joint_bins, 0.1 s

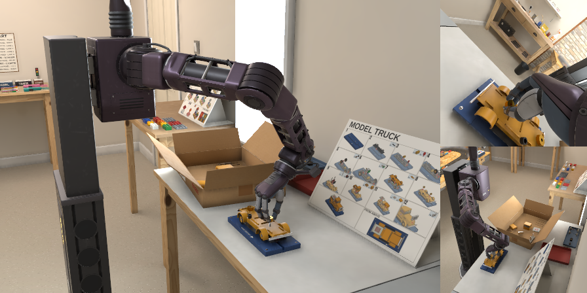R joints 88 55 -132 90 107 -79 -159, 335 -339 70, -1 1 -100, -100 -9 0, 10, tips 13 26 104, 20 48 105, 4 49 106, -9 36 47, -18 35 43. Torso joints 747. Base. Camera -217 -1262 575, 39 88 -28, 91 -41 -1

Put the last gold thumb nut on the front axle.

127 128 128 127 128 129 128 0 128 128 128 128 128 128 128 128 128 128 128 128 128 128 128 128 128 128 128
